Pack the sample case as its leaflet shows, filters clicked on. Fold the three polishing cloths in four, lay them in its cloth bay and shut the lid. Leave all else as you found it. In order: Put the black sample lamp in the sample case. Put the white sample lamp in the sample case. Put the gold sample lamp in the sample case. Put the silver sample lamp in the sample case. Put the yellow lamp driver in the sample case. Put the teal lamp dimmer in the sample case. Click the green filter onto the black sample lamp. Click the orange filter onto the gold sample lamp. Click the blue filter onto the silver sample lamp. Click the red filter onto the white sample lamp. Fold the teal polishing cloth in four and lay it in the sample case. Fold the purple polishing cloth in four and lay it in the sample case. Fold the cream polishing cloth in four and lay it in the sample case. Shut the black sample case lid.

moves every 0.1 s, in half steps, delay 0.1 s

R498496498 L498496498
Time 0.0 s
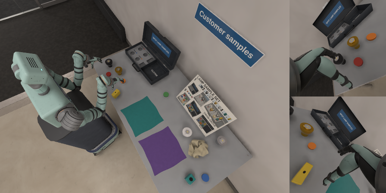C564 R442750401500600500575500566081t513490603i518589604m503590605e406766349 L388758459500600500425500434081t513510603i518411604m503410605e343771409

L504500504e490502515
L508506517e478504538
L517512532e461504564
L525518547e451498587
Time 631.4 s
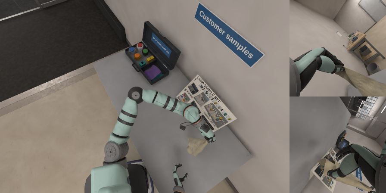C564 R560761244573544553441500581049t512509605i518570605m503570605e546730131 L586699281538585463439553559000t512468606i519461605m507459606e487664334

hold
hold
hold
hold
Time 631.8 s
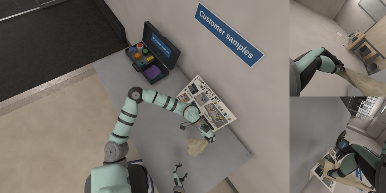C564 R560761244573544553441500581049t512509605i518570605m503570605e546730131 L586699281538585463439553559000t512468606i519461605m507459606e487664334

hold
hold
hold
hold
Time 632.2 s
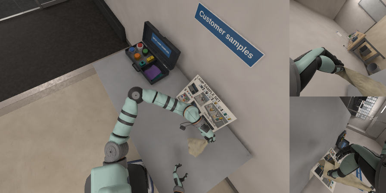C564 R560761244573544553441500581049t512509605i518570605m503570605e546730131 L586699281538585463439553559000t512468606i519461605m507459606e487664334

hold
hold
hold
hold
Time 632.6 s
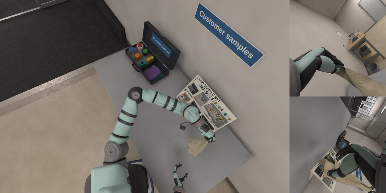C564 R560761244573544553441500581049t512509605i518570605m503570605e546730131 L586699281538585463439553559000t512468606i519461605m507459606e487664334

hold
hold
hold
hold
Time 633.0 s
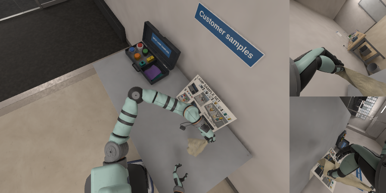C564 R560761244573544553441500581049t512509605i518570605m503570605e546730131 L586699281538585463439553559000t512468606i519461605m507459606e487664334

hold
hold
hold
hold
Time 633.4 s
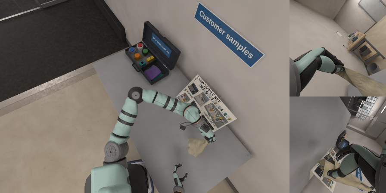C564 R560761244573544553441500581049t512509605i518570605m503570605e546730131 L586699281538585463439553559000t512468606i519461605m507459606e487664334

hold
hold
R496496498500498498500 L494496497502502500500
R494494495502494498500 L492496497502504500500
R491492493504488496500 L488496497500508500500
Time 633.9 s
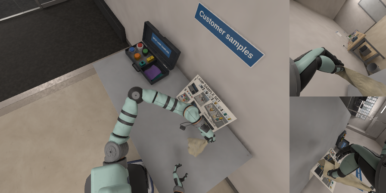C564 R559761244572543554440500580049t512509605i518570605m503570605e546729130 L585699281537585463440552560000t512468606i519461605m507459606e487664334

R491490493507484495500i500499500 L486496497500510500500
R491490493507482495500 L485496494500512500500
R490490495507482495500t501500500 L485498494500512500500
R490490497507482493500m500499500 L485498494500512500500
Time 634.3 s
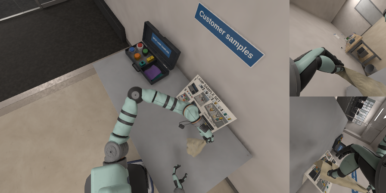C564 R557759243567538564431499572048t512509605i518570605m503570605e546726127 L583699281534585460445552565000t512468605i519461605m507459606e487666335

R490490497507482493500m501500500 L483496494500512500500
R492490497507482495500t500505500i500497500m500498500 L483496494500512500500
R492492499507480495500t500501500i500499500 L485496494500512500500
R494492501507480493500t500504500i500497500m500498500 L484498496500512500500
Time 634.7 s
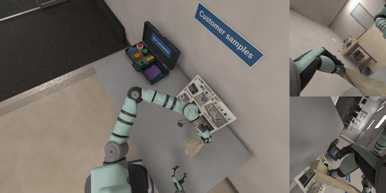C564 R556757244559531575422499562045t513511605i518568605m504569605e547722127 L579699280531585457451553569000t512468605i519461605m507459606e487667335

R494490503507482495500t500500499i500499500m500499500 L484498496500512500500
R494490503507482495500i500500501 L484496496500512500500
R494492503507482495500t500499500i500501500 L485496494500512500500
R495492506508480497500 L485496494500512500500
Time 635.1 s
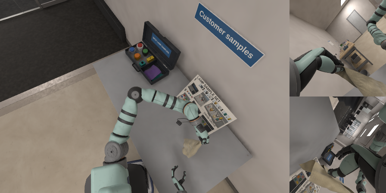C564 R554756245549525584414500550044t513512604i518567606m503568605e548720128 L576699279527585455457553573000t512467605i519461605m507459606e487667336

R497490508508480497500t500501501i500499500 L485498494500512502500
R497492510508482499500t500501500m500499500 L485498494500510502500
R497492512508482499500m500499500 L485496494500510500500
R497490514508482497500 L484496496500512500500
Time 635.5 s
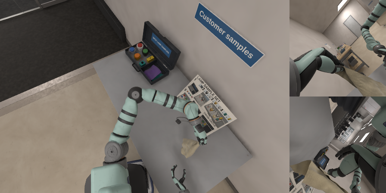C564 R553754247536519591407498537043t513512605i518567606m503568605e550718132 L573699278522585453463552577000t512467605i519461605m507459606e487668336

R499492514506482497500 L484496496500512500500
R498492516506480497500m500499500 L485496494500512500500
R500492516508480497500i500499500 L485498494500512500500
R500494516508484497500t500501500m500499500 L486498495500510500500
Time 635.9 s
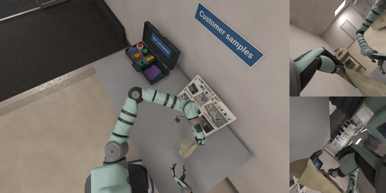C564 R553753251522513597403499523042t513512604i518567606m503567605e552718139 L570699278518585451470553580000t512467605i519461604m507459606e487668336

R499494514506488497500 L488496495500508500500
R499494508504490498500 L490496495500506500500
R498494504 L492496495500504500500
R498494502502498500500
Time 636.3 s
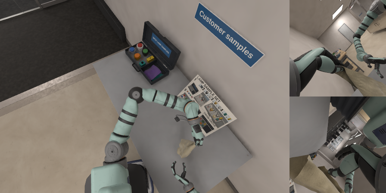C564 R553752254514508599401500514041t513513604i518566606m503566605e553718143 L568699277516585450474553581000t512467605i519461604m507459606e487669336

R498496500
hold
hold
hold
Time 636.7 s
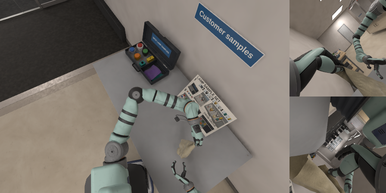C564 R553752254513508599401500513041t513513604i518566606m503566605e553719143 L568699277515585450475553581000t512467605i519461604m507459606e488669336

hold
hold
hold
hold
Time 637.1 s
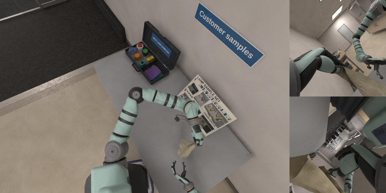C564 R553752254513508599401500513041t513513604i518566606m503566605e553719143 L568699277515585450475553581000t512467605i519461604m507459606e488669336

hold
R496496502
R493496505
R493494509
R493494513
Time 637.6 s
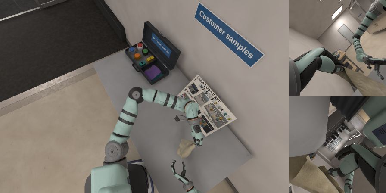C564 R552751256513508599401500513041t513513604i518566606m503566605e553719144 L568699277515585450475553581000t512467605i519461604m507459606e488669336

R492494515498498498500
R492494517
R492494517
R494492517
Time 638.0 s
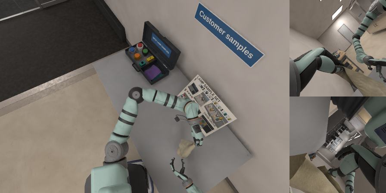C564 R551751260512509599401501512041t513513604i518566606m503566605e554718148 L568699277515585450475553581000t512467605i519461604m507459606e488669336

R496494518
R500496518
R502496518
R500496518
